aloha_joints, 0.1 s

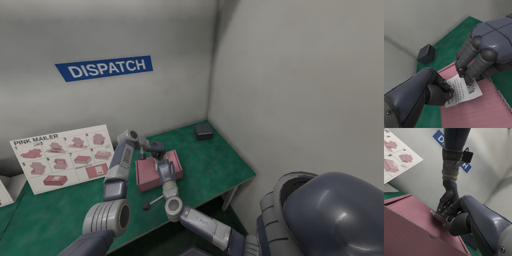R joints -57 -3 17 89 -85 -44 88, 518 -47 914, 74 -7 -67, 67 -3 74, 2, tips 16 39 124, 22 55 125, 4 56 124, -12 56 120, -28 54 109. L joints -17 55 4 37 30 -79 -70, 593 -47 897, 0 3 -100, -13 99 3, 0, tips 14 -42 124, 21 -49 125, 4 -49 125, -12 -51 122, -27 -53 109. Torso joints 645. Base. Camera 109 -34 1516, 69 -31 -65, -41 -91 0
[-0.303, 0.965, 0.063, 0.641, 0.520, -1.374, -1.229, 0.00, 0.014, -0.042, 0.124, 0.021, -0.049, 0.125, 0.004, -0.049, 0.125, -0.012, -0.051, 0.122, -0.027, -0.053, 0.109, -0.998, -0.050, 0.304, 1.559, -1.492, -0.770, 1.540, 0.02, 0.016, 0.039, 0.124, 0.022, 0.055, 0.125, 0.004, 0.056, 0.124, -0.012, 0.056, 0.120, -0.028, 0.054, 0.109, 0.645, 0.000, 0.000, 0.000]

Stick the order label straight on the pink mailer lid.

[-0.303, 0.961, 0.064, 0.634, 0.521, -1.369, -1.234, 0.00, 0.016, -0.049, 0.122, 0.021, -0.046, 0.124, 0.005, -0.048, 0.124, -0.012, -0.052, 0.122, -0.027, -0.054, 0.109, -0.997, -0.048, 0.305, 1.556, -1.492, -0.769, 1.539, 0.23, 0.015, 0.025, 0.124, 0.022, 0.064, 0.125, 0.004, 0.064, 0.125, -0.013, 0.065, 0.121, -0.028, 0.066, 0.109, 0.645, 0.000, 0.000, 0.000]
